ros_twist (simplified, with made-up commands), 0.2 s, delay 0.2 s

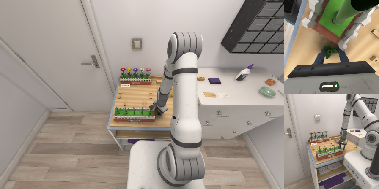R 437 29 29, 0 0 -100, 77 63 0, 44. Base. Head 2 51. Camera 0 152 793, 63 2 -78, 3 -100 0

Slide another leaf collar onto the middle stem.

twist: {linear: {x: -0.002, y: 0.000, z: 0.121}, angular: {x: 0.00, y: 0.00, z: -0.09}}
gripper: {position: 0.041}
cmd_vel: {linear: {x: 0.000, y: 0.000}, angular: {z: 0.00}}
head: {pan: 0.00, tilt: 0.00}
